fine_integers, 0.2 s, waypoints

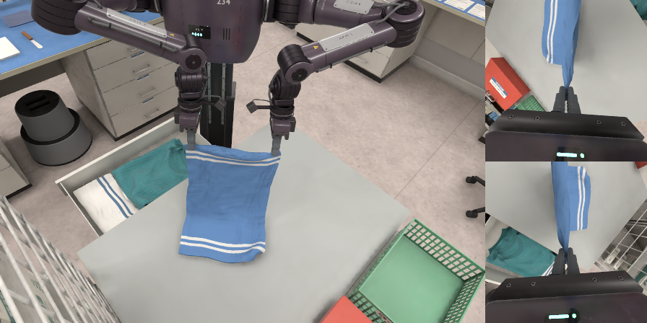R 371 -41 1088, 31 0 -95, 95 0 31, 4. L 372 217 1088, 31 0 -95, -95 0 -31, 4. Base. Camera 985 83 1816, -61 4 -79, -3 100 7
37130,-4065,108812,20579,20497,3297,402,37240,21661,108806,-20518,20523,-3244,379,0,0,0

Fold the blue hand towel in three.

30619,-4189,104549,21682,21575,1307,0,30637,21532,104484,-21604,21631,-1170,0,-3,-1,5
